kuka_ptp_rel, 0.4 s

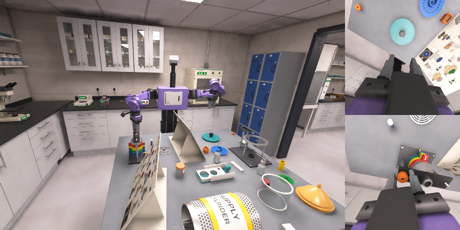R joints 86 43 104 60 -56 -123 -61, 626 -362 187, -1 0 -100, 87 49 -1, 36. L joints 115 66 88 108 -22 -136 125, 449 300 312, -1 0 -100, 50 -87 0, 44. Torso joints 821. Base. Camera 1646 -267 646, -93 16 -32, 16 99 4

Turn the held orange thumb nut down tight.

R: PTP_REL {A1 -4.13, A2 -1.20, A3 7.92, A4 -0.05, A5 -2.76, A6 -4.53, A7 -45.85}
L: PTP_REL {A1 -0.06, A2 0.00, A3 0.03, A4 0.01, A5 -0.04, A6 0.02, A7 -0.02}
